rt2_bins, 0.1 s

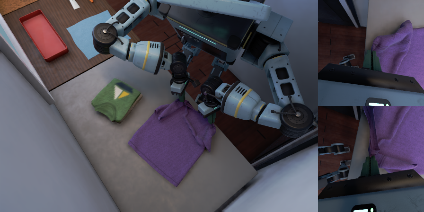R 337 54 813, 17 31 -94, 97 11 21, 3. L 361 221 813, 17 30 -94, 88 -47 0, 2. Base. Camera 847 218 1827, -37 -21 -90, -54 84 2

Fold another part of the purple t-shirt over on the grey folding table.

0 126 128 126 128 127 127 249 126 128 126 128 128 128 248 128 128 128
